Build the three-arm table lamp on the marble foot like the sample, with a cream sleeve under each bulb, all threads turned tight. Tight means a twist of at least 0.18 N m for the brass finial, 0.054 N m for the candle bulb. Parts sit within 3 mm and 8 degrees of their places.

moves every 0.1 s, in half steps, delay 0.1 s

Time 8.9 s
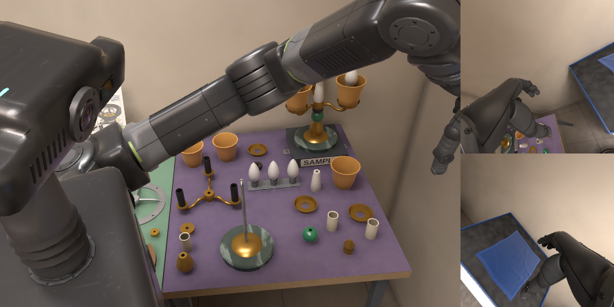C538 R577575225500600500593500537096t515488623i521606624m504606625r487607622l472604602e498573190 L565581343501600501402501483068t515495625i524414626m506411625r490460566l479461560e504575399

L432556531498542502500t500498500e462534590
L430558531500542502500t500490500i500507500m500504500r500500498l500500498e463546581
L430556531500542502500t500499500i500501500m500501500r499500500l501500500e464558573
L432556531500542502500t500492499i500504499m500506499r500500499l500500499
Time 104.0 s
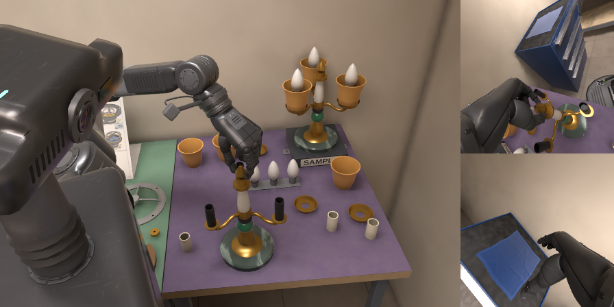C538 R577575225500600500593499537096t515488623i521606624m504606625r487607622l472604602e498573191 L495635405500600500421500562011t514471625i517435626m506455569r490458561l479460555e405600445

Lt495486498i505512497
Lt496486498i504513497
Lt498485498i502513497
Li500512497
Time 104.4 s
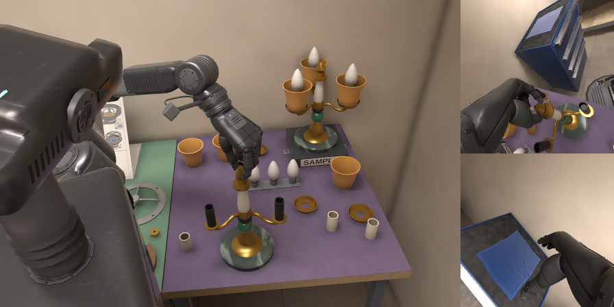C538 R577575225500600500593499537096t515488623i521606624m504606625r487607622l472604602e498573191 L495635405500600500421500562006t505468625i526439626m506455569r490458561l479460555e405600445

Lt496497499i503502499
Lt496501500i505498500
Lt496502500
Lt501505500i499495500
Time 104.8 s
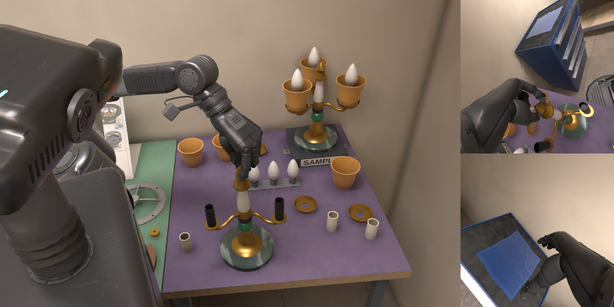C538 R577575225500600500593499537096t515488623i521606624m504606625r487607622l472604602e498573191 L495635405500600500421500562004t499467625i531440625m506455569r490458561l479460555e405600445

Lt509507500i492492500
Lt515508500i486492500
Lt515506500i486495500
Lt510500499i492501499
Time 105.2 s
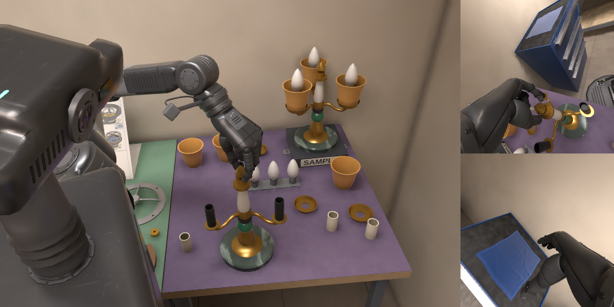C538 R577575225500600500593499537096t515488623i521606624m504606625r487607622l472604602e498573191 L495635405500600500421500562016t510474625i521431626m506455569r490458561l479460555e405600445

Lt504493498i497508498
Lt501488498i500513498
Lt498489498i501512498
hold
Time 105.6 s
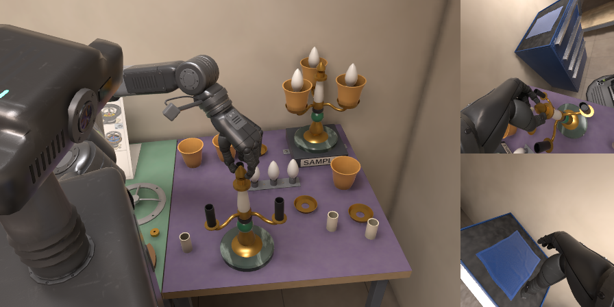C538 R577575225500600500593499537096t515488623i521606624m504606625r487607622l472604602e498573191 L495635405500600500421500562011t517471624i515435625m506455569r490458561l479460555e405600445

Lt497489498i503510498
Lt496489497i504511497
Lt495488498i505511497
Lt495487498i505512497
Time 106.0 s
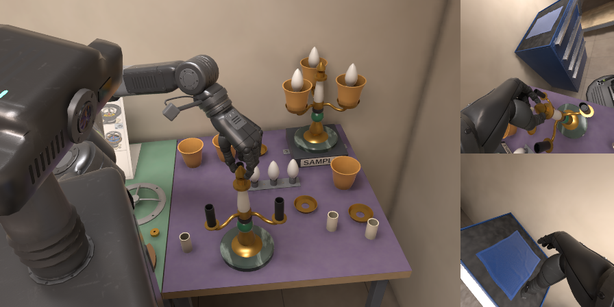C538 R577575225500600500593499537096t515488623i521606624m504606625r487607622l472604602e498573191 L495635405500600500421500562011t513471625i518435626m506455569r490458561l479460555e405600445

Lt496486498i505512497
Lt497485498i503513497
Lt499485498i501513497
Lt496496500i503502500
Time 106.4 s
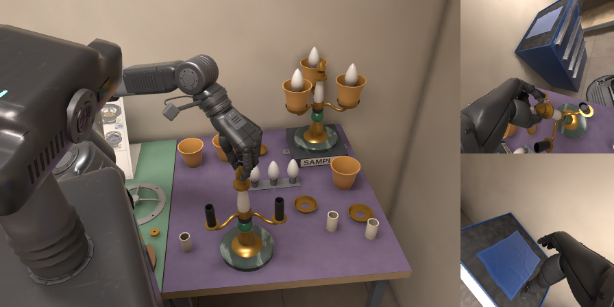C538 R577575225500600500593499537096t515488623i521606624m504606625r487607622l472604602e498573191 L494635405500600500421500562005t504467625i527440625m506455569r490458561l479460555e405600445

Lt496499500i504499500
Lt495501500i504497500
Lt498503500i501496500
Lt506507500i495493500
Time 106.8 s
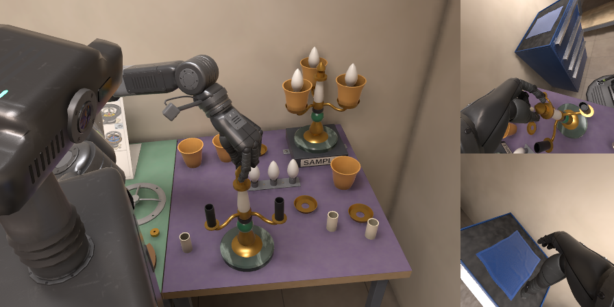C538 R577575225500600500593499537096t515488623i521606624m504606625r487607622l472604602e498573191 L495635405500600500421500562005t498467625i532439625m506455569r490458561l479460555e405600445

Lt514508500i488492500
Lt517507499i485494500
Lt512502499i489499500
Lt506496499i495506499
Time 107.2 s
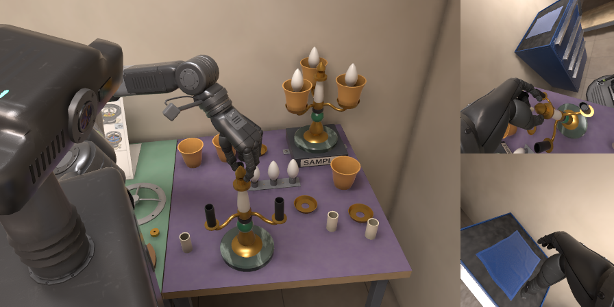C538 R577575225500600500593499537096t515488623i521606624m504606625r487607622l472604602e498573191 L495635405500600500421500562017t514474625i518430626m506455569r490458561l479460555e405600445

Lt502490498i500511498
Lt500488498i501513498
Lt497490498
Li502510498
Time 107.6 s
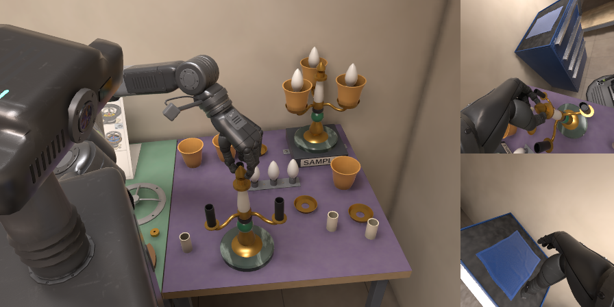C538 R577575225500600500593499537096t515488623i521606624m504606625r487607622l472604602e498573191 L495635405500600500421500562011t516471624i515435626m506455569r490458561l479460555e405600445

Lt496489498i504510497
Lt495488498i505511497
Lt495487498i505511497
Lt496486498i505512497
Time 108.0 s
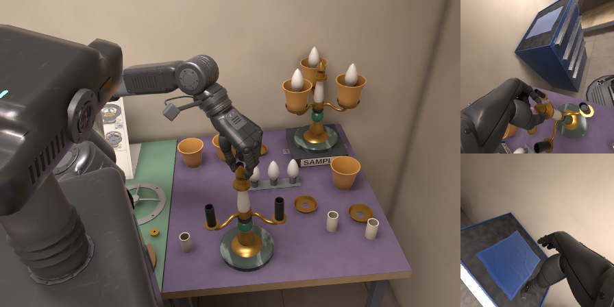C538 R577575225500600500593499537096t515488623i521606624m504606625r487607622l472604602e498573191 L495635405500600500421500562010t510470625i521436626m506455569r490458561l479460555e405600445

Lt497486498i504513497
Lt499485498i502513497
Li499512497
Lt496498500i503500500
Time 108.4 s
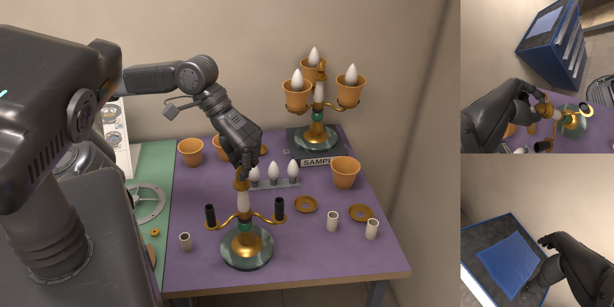C538 R577575225501600500593499537096t515488623i521606624m504606625r487607622l472604602e498573191 L494635405500600500421500562003t503466625i528441626m506455569r490458561l479460555e405600445

Lt495501500i504497500
Lt496502499i503496500
Lt502505499i498494500
Lt510508500i490492500
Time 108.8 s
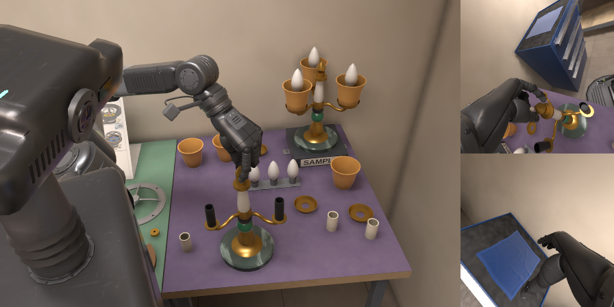C538 R577575225500600500593499537096t515488623i521606624m504606625r487607622l472604602e498573191 L495635405500600500421500562007t499468625i531437626m506455569r490458561l479460555e405600445

Lt516508500i485493500
Lt514504500i487497500
Lt508498499i493503499
Lt504492498i499509498
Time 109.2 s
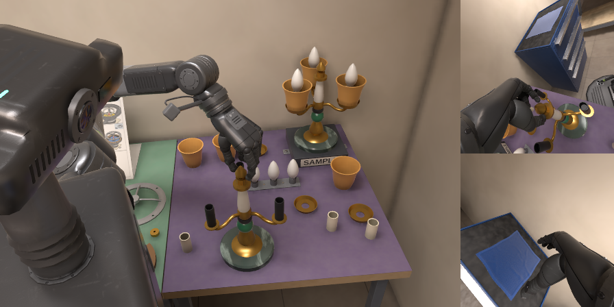C538 R577575225500600500593499537096t515488623i521606624m504606625r487607622l472604602e498573191 L495635405500600500421500562016t516474625i515431625m506455569r490458561l479460555e405600445

L502500502t501488498i501513498
Lt498489498
Li502511498
Lt497490498i503511497
Lt496489498i504511497
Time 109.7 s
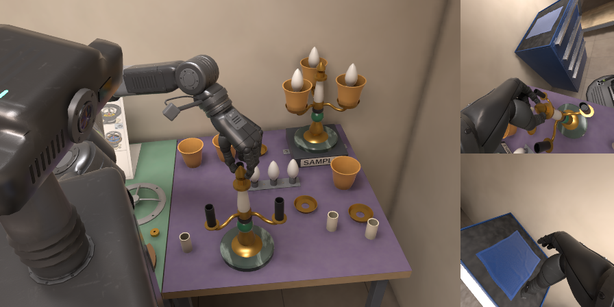C538 R577575225500600500593499537096t515488623i521606624m504606625r487607622l472604602e498573191 L495635405500600500421500562011t515471625i516435626m506455569r490458561l479460555e405600445

Lt495488498i505511497
Lt495487498i505512497
Lt496486498i504513497
Lt498485498i503513497
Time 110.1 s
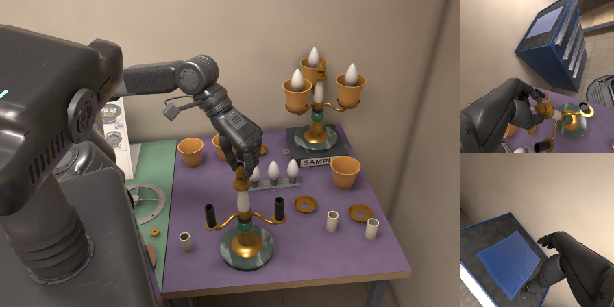C538 R577575225500600500593499537096t515488623i521606624m504606625r487607622l472604602e498573191 L495635405500600500421500562008t508469625i523437626m506455569r490458561l479460555e405600445

Li501513497
Lt496497500i503502500
Lt496500500i504499500
Lt496502500i504497500
